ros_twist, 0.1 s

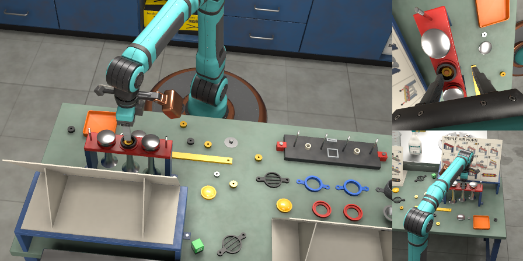R 632 -283 205, -1 0 -100, -100 9 1, 62. Camera 1609 -146 1374, -64 4 -77, 0 100 5

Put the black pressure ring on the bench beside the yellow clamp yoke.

twist: {linear: {x: 0.024, y: -0.011, z: -0.071}, angular: {x: 0.00, y: 0.00, z: 0.00}}
gripper: {position: 0.062}
